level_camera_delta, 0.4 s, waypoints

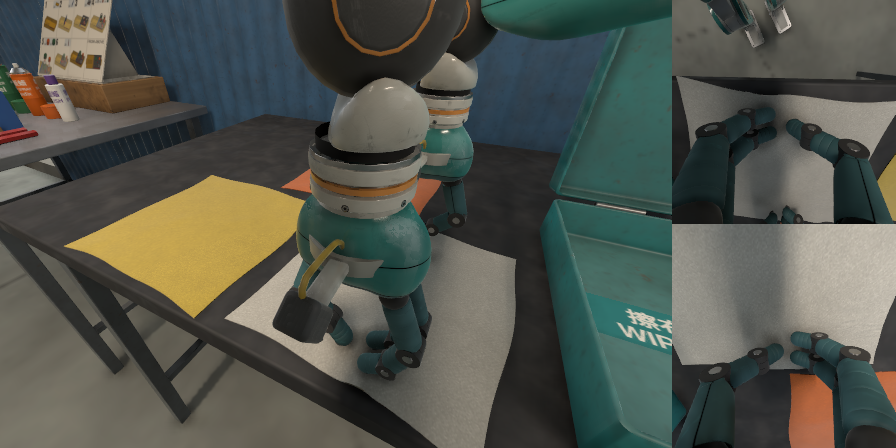R 105 226 310, -1 100 0, -88 -1 47, 6, tips 0 -9 137, 12 15 143, -12 14 142. L 16 225 146, 0 100 0, -88 0 47, 10, tips 0 11 139, 12 -17 143, -12 -15 143. Base. Head 0 34. Camera 240, 0 57 82, 100 0 0

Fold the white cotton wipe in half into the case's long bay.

R500500500501499499535t500479508i500515504m500515504 L500500501500500500532t500519507i500487504m500486504 B499499500
